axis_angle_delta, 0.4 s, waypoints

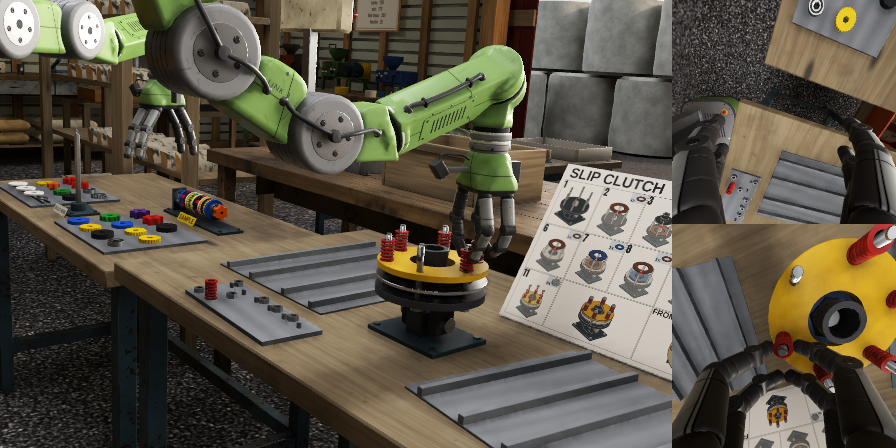R 548 -413 980, 0 0 -100, 62 79 0, 20, tips 18 -18 146, 18 18 147, -18 8 143, -18 -8 143. L 646 347 1035, 0 0 -100, 100 -3 0, 126, tips 19 74 147, 18 -74 147, -18 -74 146, -18 74 147. Base. Camera -482 -799 1250, 83 52 -22, 54 -84 6

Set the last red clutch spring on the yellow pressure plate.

right position: -0.8 4.4 4.3; rotation: 0.24 -0.75 -0.61 0.1; gripper: 3.3; thumb: 0.0 -0.7 0.0; index: 0.0 0.7 0.0; middle: 0.0 1.5 0.3; ring: 0.0 -1.4 0.3
left position: 0.0 0.0 0.0; thumb: 0.0 -0.1 0.1; index: 0.0 0.1 0.0; middle: 0.0 0.0 0.0; ring: 0.0 0.1 -0.1
base: 0.0 0.0 0.0
